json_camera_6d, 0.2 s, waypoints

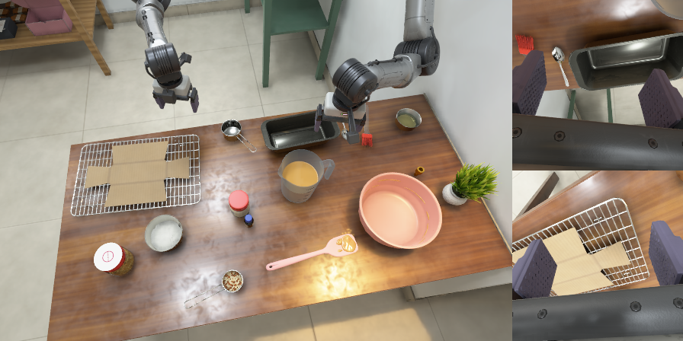R -238 -206 934, 1 45 89, 99 13 -7, 94. L 221 -122 829, 1 45 89, -99 -12 7, 94. Base. Camera 896, -1 -45 -89
{"right": {"position": [-0.238, -0.206, 0.934], "rotation": [0.144, -0.883, 0.447, 0.990, 0.125, -0.071], "gripper": 0.094}, "left": {"position": [0.221, -0.122, 0.829], "rotation": [-0.143, 0.883, -0.447, -0.990, -0.125, 0.071], "gripper": 0.094}, "base": [0.000, 0.000, 0.000]}

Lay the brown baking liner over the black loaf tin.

{"right": {"position": [-0.241, -0.202, 0.936], "rotation": [0.135, -0.878, 0.460, 0.991, 0.124, -0.055], "gripper": 0.054}, "left": {"position": [0.220, -0.122, 0.829], "rotation": [-0.143, 0.883, -0.447, -0.990, -0.125, 0.071], "gripper": 0.094}, "base": [0.000, 0.000, 0.000]}
